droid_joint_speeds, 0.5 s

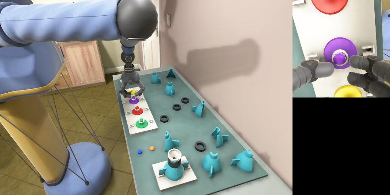R joints 94 26 -115 122 -68 -9 11, 569 -57 61, 0 0 -100, -99 13 0, 22, tips 0 -23 159, 15 21 160, -15 21 160. Torso joints 756. Base. Camera 551 -953 668, 9 81 -58, 99 -16 -6

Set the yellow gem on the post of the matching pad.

[0.03, -0.36, 0.12, -0.02, -0.07, 0.09, 0.35, 0.84, 0.000, 0.000, 0.000, 0.000, 0.000, 0.000, 0.000, 0.000, 0.000, 0.003, 0.000, 0.000, 0.000]
